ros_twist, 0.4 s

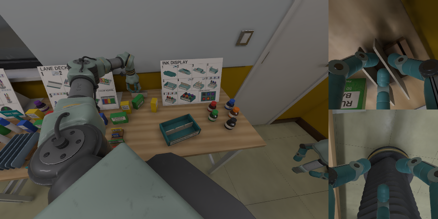R 483 -251 989, 0 0 -100, -90 -44 0, 40, tips 0 -28 147, 24 14 146, -24 14 147. L 467 651 893, 5 5 -100, 73 68 7, 16, tips 0 16 147, 14 -8 147, -14 -8 147. Base. Head 39 47. Camera 87 52 1408, 52 43 -73, 64 -77 0

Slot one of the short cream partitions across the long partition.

right_twist: {linear: {x: 0.000, y: 0.000, z: 0.000}, angular: {x: 0.00, y: 0.00, z: 0.00}}
right_gripper: {position: 0.040}
right_thumb: {thumb_x: 0.000, thumb_y: 0.000, thumb_z: 0.000}
right_index: {index_x: 0.000, index_y: 0.000, index_z: 0.000}
right_middle: {middle_x: 0.000, middle_y: 0.000, middle_z: 0.000}
left_twist: {linear: {x: 0.000, y: 0.000, z: -0.002}, angular: {x: 0.00, y: 0.00, z: 0.00}}
left_gripper: {position: 0.007}
left_thumb: {thumb_x: 0.000, thumb_y: -0.014, thumb_z: 0.000}
left_index: {index_x: -0.010, index_y: 0.004, index_z: -0.002}
left_middle: {middle_x: 0.013, middle_y: 0.005, middle_z: 0.000}
cmd_vel: {linear: {x: 0.000, y: 0.000}, angular: {z: 0.000}}
head: {pan: 0.00, tilt: 0.00}
